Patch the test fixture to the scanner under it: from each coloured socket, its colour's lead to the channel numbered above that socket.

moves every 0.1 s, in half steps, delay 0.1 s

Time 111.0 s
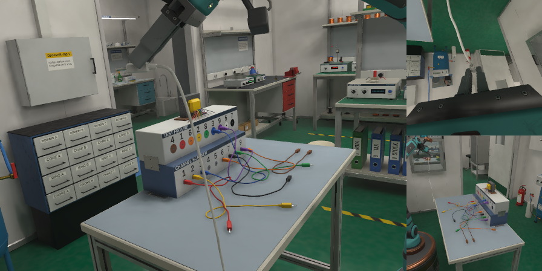C515 R479506358426567508489500401012

hold
hold
hold
hold
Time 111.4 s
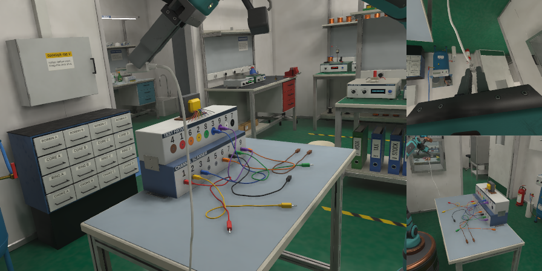C515 R479506358426567508489500401012

hold
hold
hold
hold
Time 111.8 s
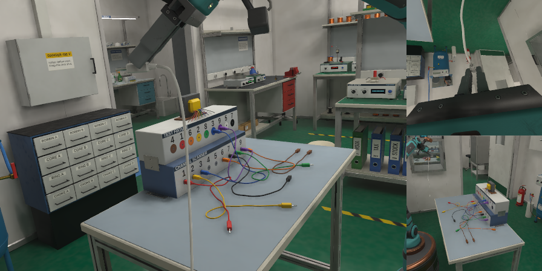C515 R479506358426567508489500401012

hold
hold
hold
hold
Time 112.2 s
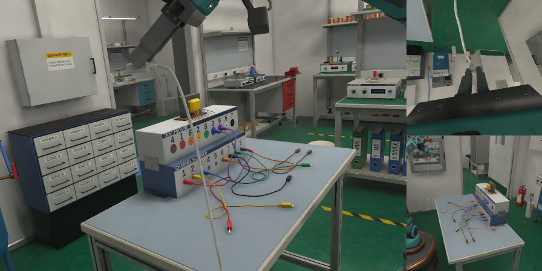C515 R479506358426567508489500401012

hold
hold
hold
hold
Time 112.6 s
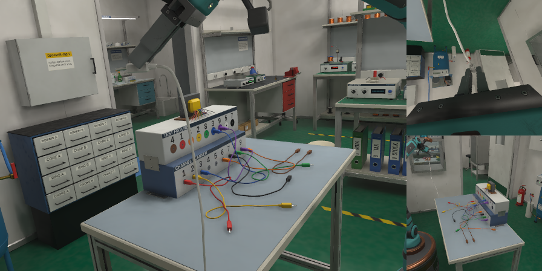C515 R479506358426567508489500401012

hold
hold
hold
hold
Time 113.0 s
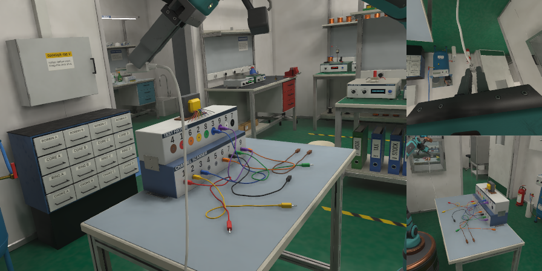C515 R479506358426567508489500401012

hold
hold
hold
hold
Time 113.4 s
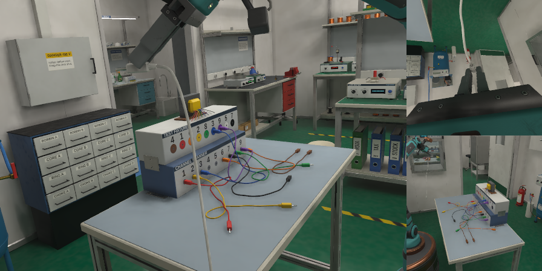C515 R479506358426567508489500401012

hold
hold
hold
hold
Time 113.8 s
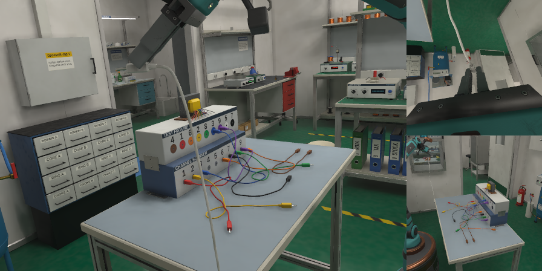C515 R479506358426567508489500401012

hold
hold
hold
hold
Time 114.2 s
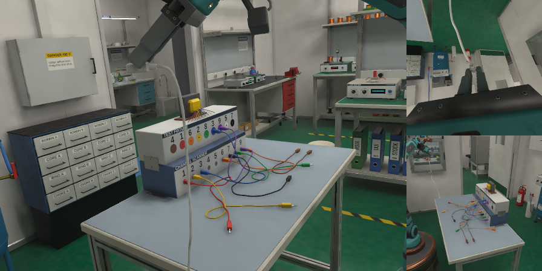C515 R479506358426567508489500401012

hold
hold
hold
hold
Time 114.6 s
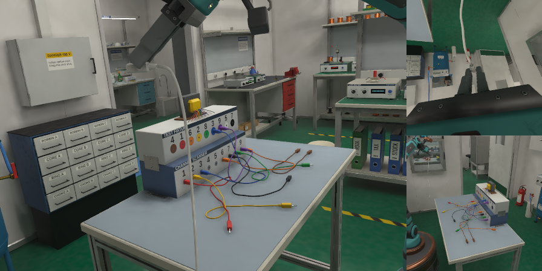C515 R479506358426567508489500401012

hold
hold
hold
hold
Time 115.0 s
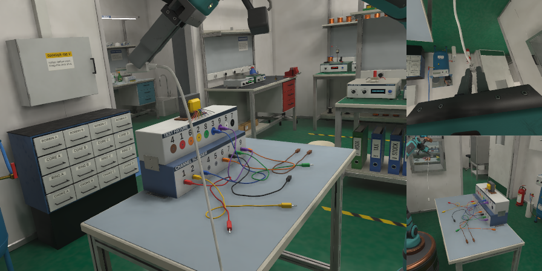C515 R479506358426567508489500401012

hold
hold
hold
hold
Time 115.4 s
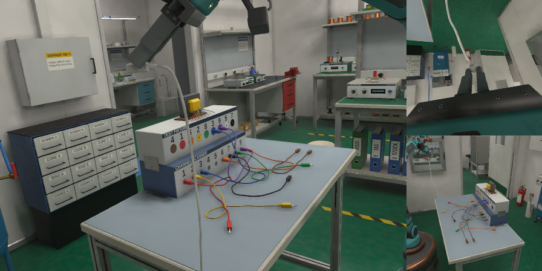C515 R479506358426567508489500401012

hold
hold
hold
hold
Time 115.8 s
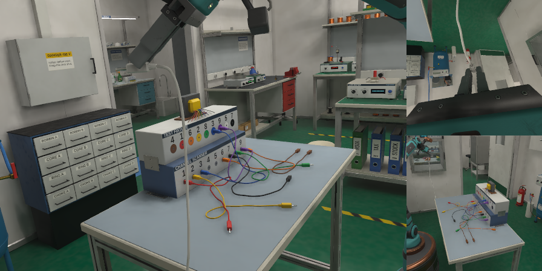C515 R479506358426567508489500401012

hold
hold
hold
hold
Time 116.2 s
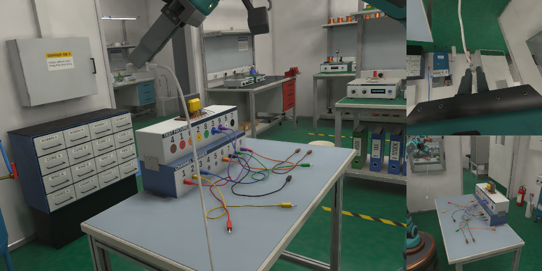C515 R479506358426567508489500401012

hold
hold
hold
hold
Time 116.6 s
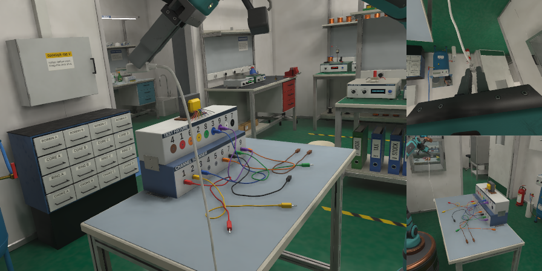C515 R479506358426567508489500401012

hold
hold
hold
hold
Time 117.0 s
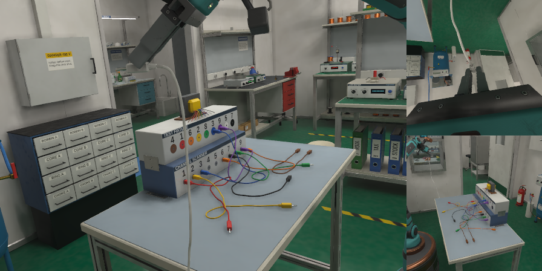C515 R479506358426567508489500401012

hold
hold
hold
hold
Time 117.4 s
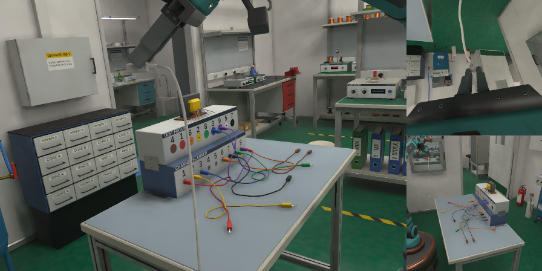C515 R479506358426567508489500401012

hold
hold
hold
hold
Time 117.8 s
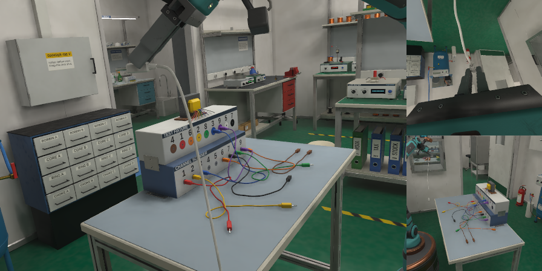C515 R479506358426567508489500401012

hold
hold
hold
hold
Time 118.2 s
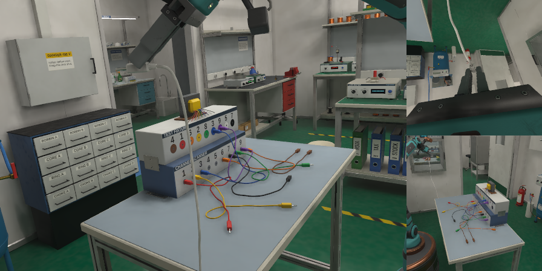C515 R479506358426567508489500401012

hold
hold
hold
hold
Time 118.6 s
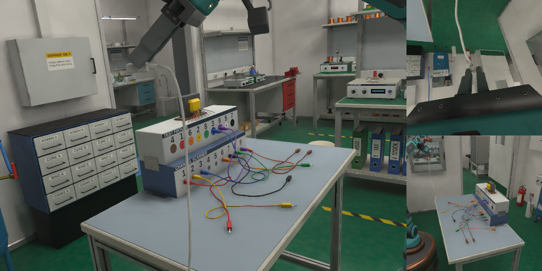C515 R479506358426567508489500401012

hold
hold
hold
hold
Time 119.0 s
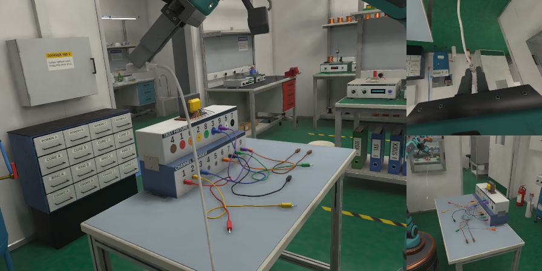C515 R479506358426567508489500401012

hold
hold
hold
hold
